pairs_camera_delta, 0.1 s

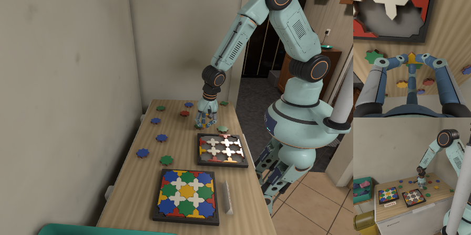R 132 30 949, -7 79 61, -86 -36 36, 15, tips 0 -18 146, 14 8 146, -11 6 146. Base. Camera 591, -1 -85 -52

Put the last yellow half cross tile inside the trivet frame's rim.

position x=+26 y=+21 z=-32 rotation rx=+0.0 ry=+2.1 rz=+1.3 grip=-14 thumb thumb_x=+0 thumb_y=+4 thumb_z=-2 index index_x=-6 index_y=-3 index_z=-3 middle middle_x=+5 middle_y=-3 middle_z=-3 | base forward=+0 left=+0 turn_left=+0.0
